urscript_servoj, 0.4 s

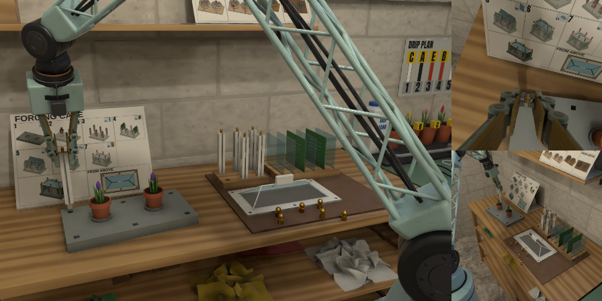R joints -6 33 86 -18 46 51, 948 14 198, 29 -20 -94, -56 -83 0, 21. Torso joints 18. Camera 74 658 550, 47 -83 -32, -87 -49 1
servoj([-0.0976, 0.5766, 1.5051, -0.3150, 0.8072, 0.8876])
rq_move(224)
set_torso([0.018])

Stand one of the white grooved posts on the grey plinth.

servoj([-0.0974, 0.5845, 1.5010, -0.3133, 0.8109, 0.8766])
rq_move(255)
